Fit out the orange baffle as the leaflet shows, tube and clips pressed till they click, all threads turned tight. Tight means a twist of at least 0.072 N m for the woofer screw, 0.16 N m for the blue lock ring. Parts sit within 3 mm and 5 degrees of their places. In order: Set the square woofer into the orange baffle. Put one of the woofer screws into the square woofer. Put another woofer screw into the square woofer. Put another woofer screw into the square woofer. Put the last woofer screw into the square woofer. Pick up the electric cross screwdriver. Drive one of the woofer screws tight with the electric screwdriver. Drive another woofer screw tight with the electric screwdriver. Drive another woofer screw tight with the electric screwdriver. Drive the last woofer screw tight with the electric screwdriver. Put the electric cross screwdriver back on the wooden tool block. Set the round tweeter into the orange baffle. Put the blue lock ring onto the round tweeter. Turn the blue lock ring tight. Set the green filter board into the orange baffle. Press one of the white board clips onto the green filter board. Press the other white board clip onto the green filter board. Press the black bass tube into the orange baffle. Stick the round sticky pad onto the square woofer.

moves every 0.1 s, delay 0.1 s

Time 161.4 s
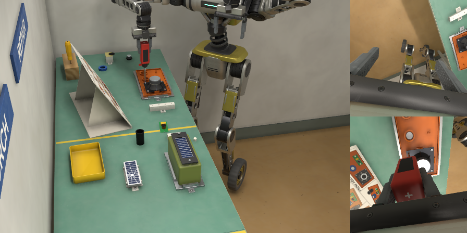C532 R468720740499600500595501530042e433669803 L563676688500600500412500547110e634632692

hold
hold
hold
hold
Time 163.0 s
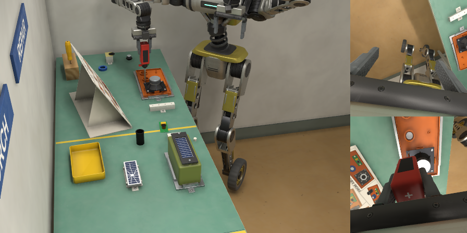C532 R468721740500600500595500530042e433669803 L563676688500600500412500547110e634633693

hold
hold
hold
hold
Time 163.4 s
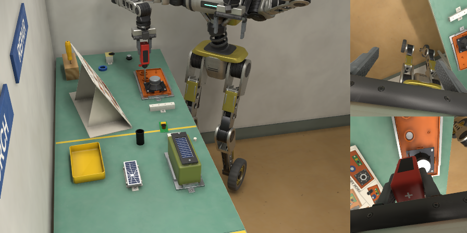C532 R468721740500600500595500530042e433669803 L563676688500600500412500547110e634633692

hold
hold
R500505500
hold
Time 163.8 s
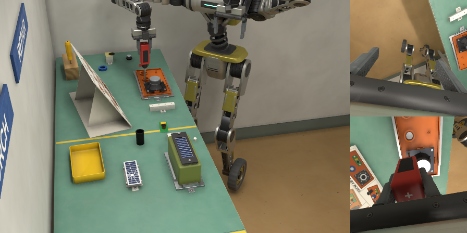C532 R468721740500600500595500530042e433669803 L563676688500600500412500547110e634633693

R500506500
hold
hold
hold
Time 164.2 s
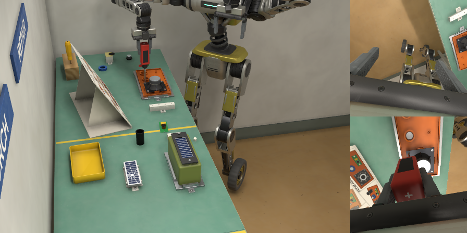C532 R468722740500600500595500530042e433669803 L563676688500600500412500547110e634633693

hold
hold
hold
hold
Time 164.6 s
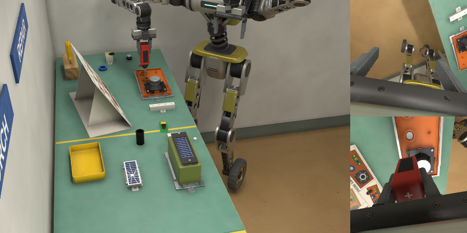C532 R468722740500600500595500531042e433669803 L563676688500600500412500547110e634633693

hold
hold
hold
hold
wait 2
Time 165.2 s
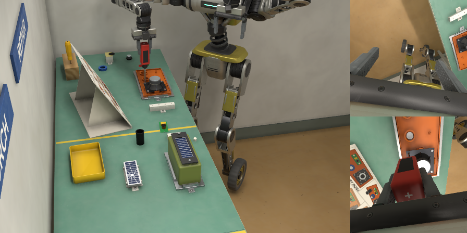C532 R468722740500600500595500532042e433669803 L563676688500600500412500547110e634633693

hold
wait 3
R500503500500497500500
R500500500500492500500
R500498500
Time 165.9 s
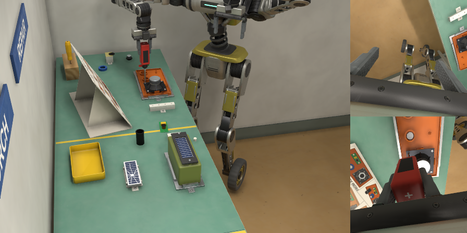C532 R468722740500600500594500535042e433669803 L563676688500600500412500547110e634633693

R499495500500498500500
R495489501
R488485502
R470487504
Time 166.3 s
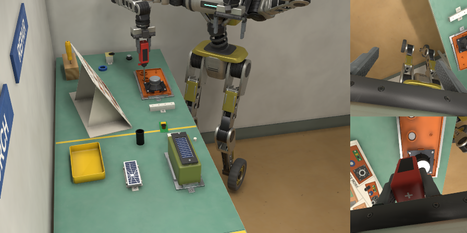C532 R466719740500600500592500538042e433668804 L563676688500600500412500547110e634633693

R452490507500501500500
R443491510
R440491512500501500500
R440491515499502500500
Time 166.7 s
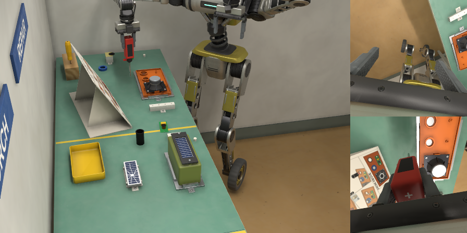C532 R445714744500600500593500538042e434668813 L562676688500600500412500547110e634633693

R441491518
R443490521500501501500
R444490524500501501500
R446490528500502501500
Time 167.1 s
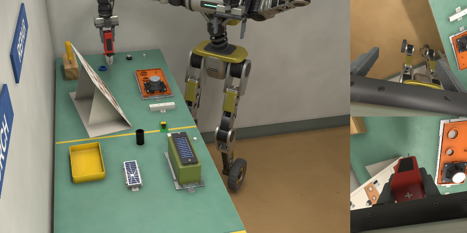C532 R419710752500600499594500535042e435668821 L563676688500600500412500547110e634633693

R448490532
R451490536
R453490539500501501500
R456491543500502501500
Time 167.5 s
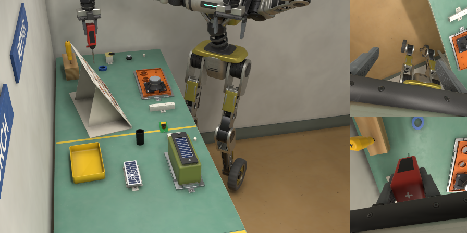C532 R397707767500600499594500534042e436667826 L562676688500600500412500547110e634633693

R459492545
R461493547501501500500
R464495548501502500500
R468498546
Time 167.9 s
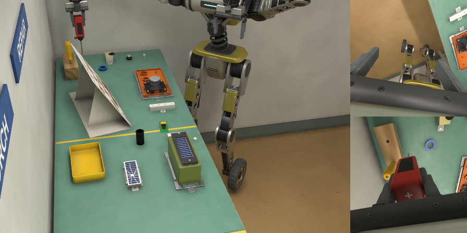C532 R379704788501600499595499532042e437667827 L563676688500600500412500547110e634633693

R472500541e498494494 Le500500500
R480503529
R487505518
R494504509
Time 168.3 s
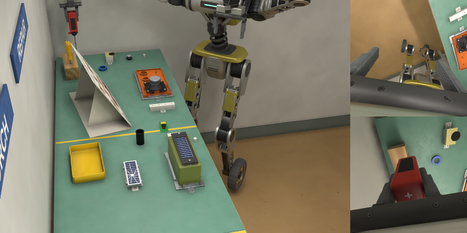C532 R369705804501600499595500531042e436665825 L562676688500600500412500547110e634633692

R498501502
hold
hold
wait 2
B505500500
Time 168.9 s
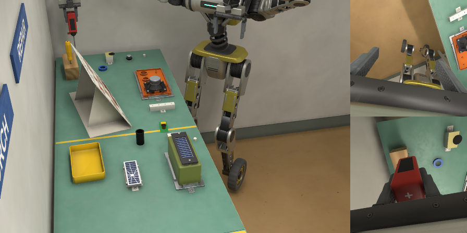C532 R367706805500600500595500531042e436665824 L562676688500600500412500547110e634633692

B516500500
B529500500
B535500500
B530500499
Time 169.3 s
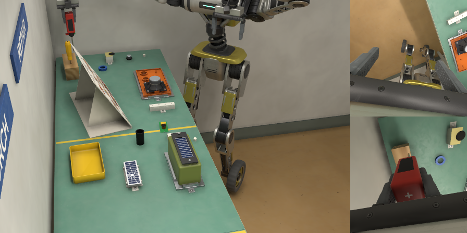C532 R364706798500600499595500531042e431665814 L558676680500600500412500547110e629633683

B515500499
hold
hold
hold
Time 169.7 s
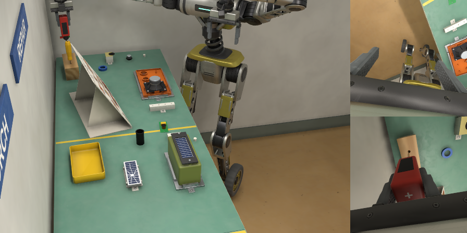C532 R360706792500600500595500531042e429665811 L555676674500600500412500547110e626633679

hold
hold
hold
R501505500
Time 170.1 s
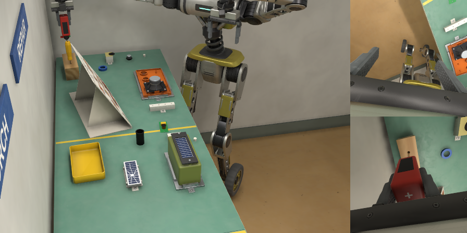C532 R361706793500600500595500531042e429665811 L556676675500600500412500547110e627633680

R501511499
R501512500
R500511500
R500514500
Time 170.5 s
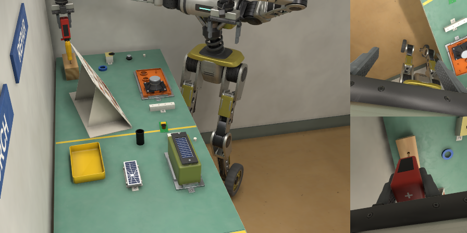C532 R361710793500600500595500531042e429666813 L555676675500600500412500547110e627633680

R500519500
R500525500
R501527500
R501522500
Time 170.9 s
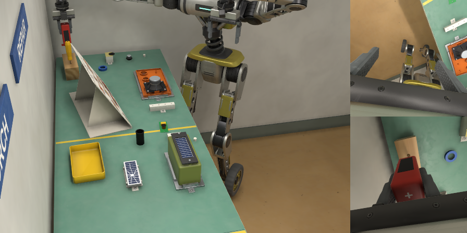C532 R361719793500600500595500531042e430668814 L556676675500600500412500547110e627633680

R501514501
R500506501
R500501500500500500500
hold
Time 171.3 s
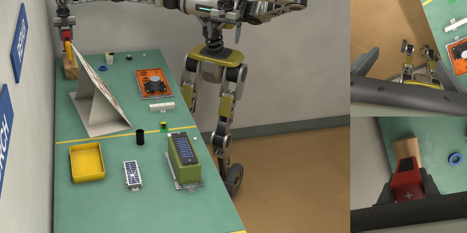C532 R361727793500600499595500531042e430670814 L556676675500600500412500547110e627633680

R501498500
hold
hold
hold
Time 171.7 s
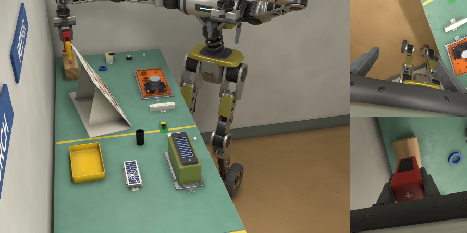C532 R361726793500600499595500531042e430670815 L556676675500600500412500547110e627633680

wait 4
R501499500500500500520
R501497500
R501489501
R500479501
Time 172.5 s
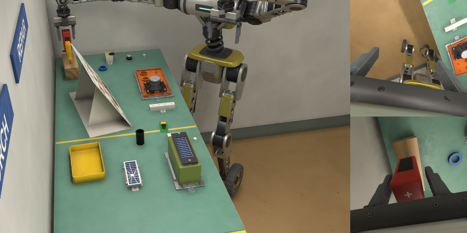C532 R361726793500600499595501531062e430669815 L556676675500600500412500547110e627633680

R500468500
R501463497
R507470488
R515480477500500500497
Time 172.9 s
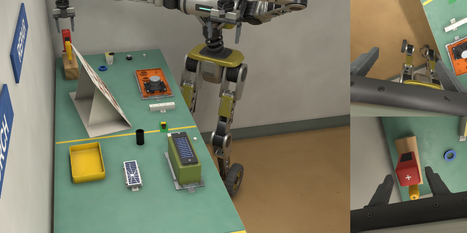C532 R361713793500600499595501531062e430667814 L556676675500600500412500547110e627633680

R523489464
R531495455
R536499451
R538501451500500499495
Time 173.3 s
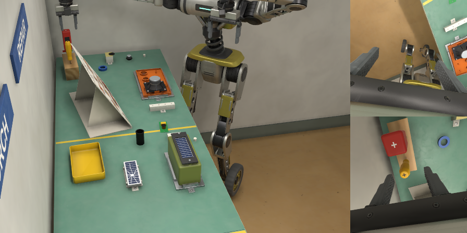C532 R373707775499600500595501531059e431667817 L556676675500600500412500547110e627633680

R540502453
R543503455
R546505458
R548506461499500499496
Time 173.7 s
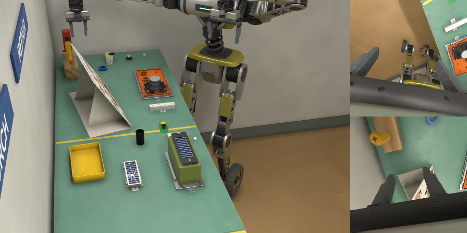C532 R388708757499600500595501531054e430668815 L556676675500600500412500547110e627633680

R550507464e497498491 Le500500500
R551508467e497497488
R549509471
R543512475
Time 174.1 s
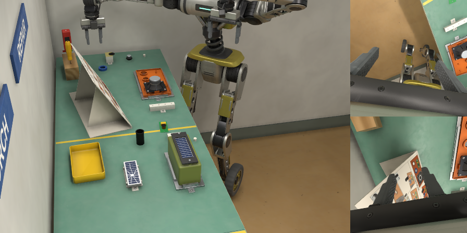C532 R410710741499600499595501531050e429667810 L556676675500600500412500547110e627632680

R531514483
R519513490
R509508496
R502503499500500500500
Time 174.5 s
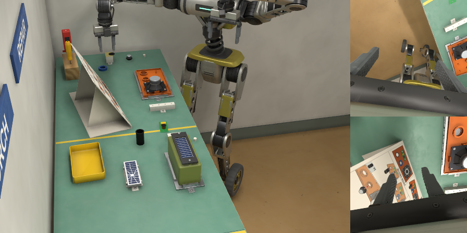C532 R424716733500600499595501531050e428668805 L556676675500600500412500547110e627632680

hold
hold
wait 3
R499500500
hold
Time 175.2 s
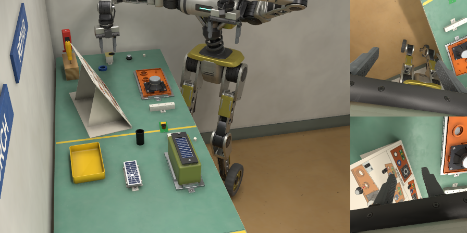C532 R425717733500600499595501531050e428668805 L556676675500600500412500547110e627633680

hold
hold
B500500503
B500500510
B500500521
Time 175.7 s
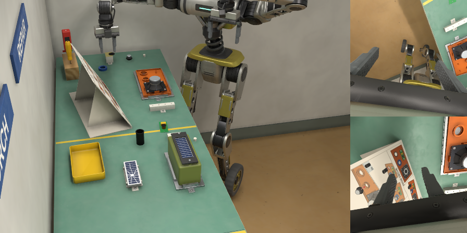C532 R425717733500600499595501531050e428668805 L556676675500600500412500547110e627633680

B500500533
R501500499 L501500500 B500500544
B500500553
L501500500 B500500560
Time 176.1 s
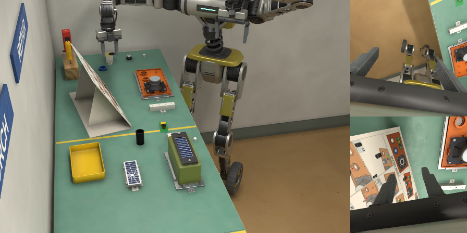C532 R429717720500600499592501540050e425668792 L565676676500600500408500538110e636633687

R500500499 B500500567
B500500572
B500500575
B500500577
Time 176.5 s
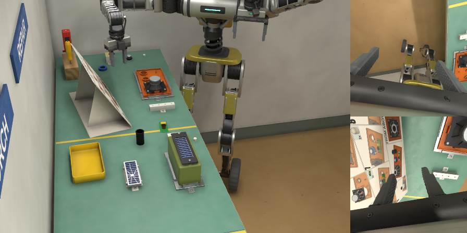C532 R443717696500600499582500557050e425668765 L586676680500600500402500519110e652633705

B500500577
B500500575
B500500571
B500500566
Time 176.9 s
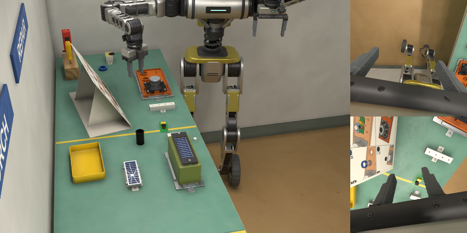C532 R468717669500600499564500577050e433668728 L610676691500600500400500492110e669633736

B500500559
B500500551
B500500542
B500500532
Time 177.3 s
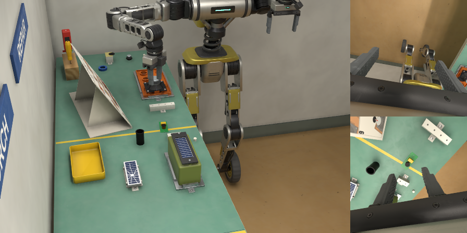C532 R486717657500600499551500586050e441668713 L623676700500600500403500477110e673633751

R499500501 B500500520
B500500509
L499500499 B505500502
R499500500 B517500499
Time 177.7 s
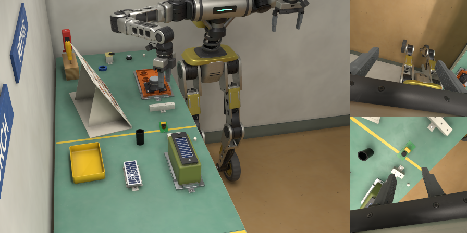C532 R494717652500600499545501589050e445668705 L628676705500600500405500470110e674633759

B532500500
B545500500
B553500500
B558500500
